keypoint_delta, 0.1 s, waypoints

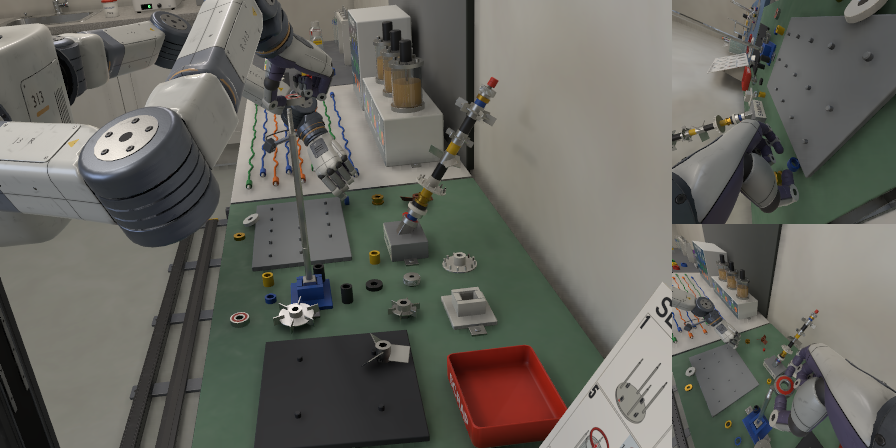R -85 267 978, -20 93 31, 82 -1 57, 16, tips 17 25 107, 17 68 108, 7 44 68, -10 42 60, -21 41 55. L -29 587 1369, 50 87 3, -7 0 100, 14, tips 18 -26 106, 18 -68 108, 7 -43 74, -10 -40 66, -22 -39 60. Camera 612, -4 43 90, 100 9 0

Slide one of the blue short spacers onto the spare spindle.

R492508513502499501495499496t500501500i501495498m500500499r500500500l500500500 L509518499499500507501500498t500500500i500500500m500500500r500501499l500500500
